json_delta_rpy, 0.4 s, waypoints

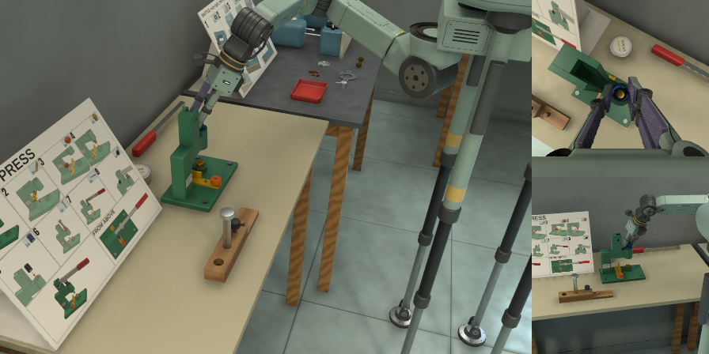R 738 263 171, 43 24 -87, 48 -88 0, 24. Base. Camera 299 1324 788, 20 -80 -57, -96 -27 4

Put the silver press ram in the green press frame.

{"arm": {"position": {"x": 0.0, "y": 0.0, "z": 1.5}, "rotation": {"roll": -0.1, "pitch": 0.1, "yaw": 0.1}, "grip": 0.30}, "base": {"forward": 0.1, "left": 0.2, "turn_left": 0.0}}
